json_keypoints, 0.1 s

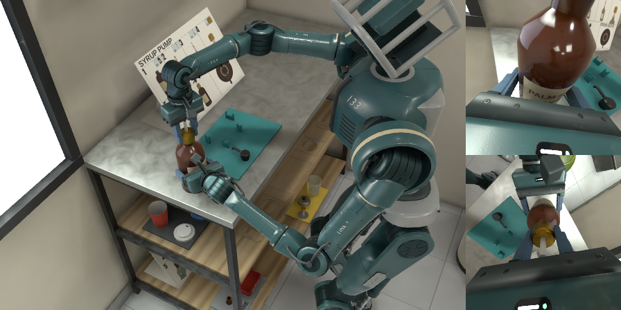R 562 -38 208, 0 0 -100, 76 65 0, 41. L 561 -38 78, 51 -79 -35, -84 -54 0, 85. Base. Camera 311 1024 1140, 8 -72 -69, -100 -5 -7
{"right": {"points": [562.0, -39.0, 328.3, 538.7, -58.4, 208.3, 584.7, -18.5, 208.3]}, "left": {"points": [500.4, 56.1, 120.3, 517.3, -66.7, 77.9, 605.4, -9.6, 77.8]}, "base": [0.0, 0.0, 0.000]}

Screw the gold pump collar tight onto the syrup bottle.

{"right": {"points": [562.6, -38.1, 328.3, 536.3, -43.3, 208.5, 586.6, -31.8, 208.1]}, "left": {"points": [500.2, 55.9, 120.5, 521.4, -64.1, 77.9, 601.2, -12.3, 77.9]}, "base": [-0.2, -0.1, 0.000]}
